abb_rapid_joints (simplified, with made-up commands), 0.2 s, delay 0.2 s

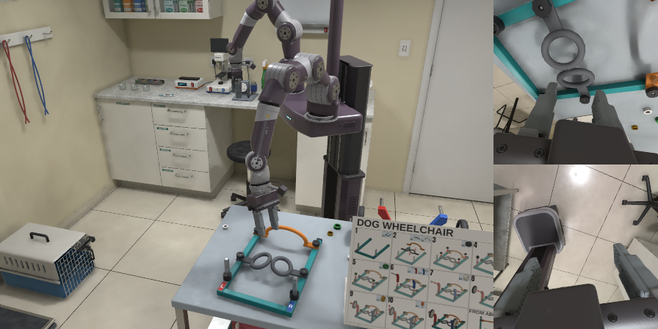R joints 42 3 27 117 0 33 -42, 279 -386 334, 0 0 -100, 0 -100 0, 94. L joints 39 49 29 78 -51 23 -57, 368 528 143, -9 32 -94, -90 -42 -6, 47. Torso joints 915. Base. Camera 653 1548 898, -19 -88 -44, -97 22 -2
T_ROB_R: MoveAbsJ [42.2,3.2,26.8,117.0,-0.1,33.0,-42.1], v10, fine, tool0;
T_ROB_R: g_MoveTo 94.0;
T_ROB_L: MoveAbsJ [39.3,49.4,29.0,78.3,-50.6,23.2,-56.7], v10, fine, tool0;
T_ROB_L: g_MoveTo 46.9;
Set_torso [914.5];
Set_base [0.0,0.0,0.0];

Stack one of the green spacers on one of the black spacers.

T_ROB_L: MoveAbsJ [44.6,44.7,33.2,85.3,-37.8,26.2,-40.2], v300, fine, tool0;
